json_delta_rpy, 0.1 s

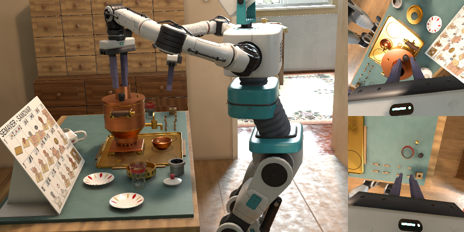R 459 -205 165, 14 4 -99, 26 -97 0, 24. L 496 300 296, 0 0 -100, 52 85 0, 31. Base. Camera -182 1933 675, 27 -92 -28, -96 -27 -4

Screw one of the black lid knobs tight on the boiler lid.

{"left": {"rotation": {"roll": -0.2, "pitch": 0.1, "yaw": 11.4}}}
